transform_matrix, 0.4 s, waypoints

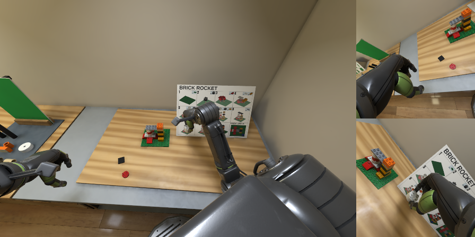R 421 -299 171, 3 -2 -100, 97 -24 4, 15, tips 15 26 124, 15 67 125, 7 45 62, -11 43 56, -22 42 51. L 416 177 241, -1 0 -100, -96 27 1, 28, tips 15 -17 124, 15 -77 125, 6 -44 74, -10 -40 66, -22 -39 60. Base. Head -31 46. Camera 91 -41 663, 59 -36 -72, -52 -86 0
right matrix: 0.244 0.969 0.032 0.421 0.970 -0.243 -0.020 -0.299 -0.012 0.036 -0.999 0.171; gripper: 0.015; thumb: 0.015 0.026 0.124; index: 0.015 0.067 0.125; middle: 0.007 0.045 0.062; ring: -0.011 0.043 0.056; little: -0.022 0.042 0.051
left matrix: -0.268 -0.963 -0.006 0.416 -0.963 0.268 -0.003 0.177 0.005 0.005 -1.000 0.241; gripper: 0.028; thumb: 0.015 -0.017 0.124; index: 0.015 -0.077 0.125; middle: 0.006 -0.044 0.074; ring: -0.010 -0.040 0.066; little: -0.022 -0.039 0.060
base: 0.000 0.000 0.000
head: -0.545 0.801

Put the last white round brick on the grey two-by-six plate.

right matrix: 0.144 0.989 0.043 0.524 0.989 -0.143 -0.025 -0.193 -0.018 0.047 -0.999 0.182; gripper: 0.000; thumb: 0.015 0.037 0.121; index: 0.017 0.056 0.122; middle: 0.007 0.045 0.063; ring: -0.011 0.042 0.056
left matrix: -0.268 -0.963 -0.006 0.416 -0.963 0.268 -0.003 0.177 0.004 0.005 -1.000 0.242; index: 0.015 -0.076 0.125; little: -0.021 -0.039 0.059
head: -0.542 0.801
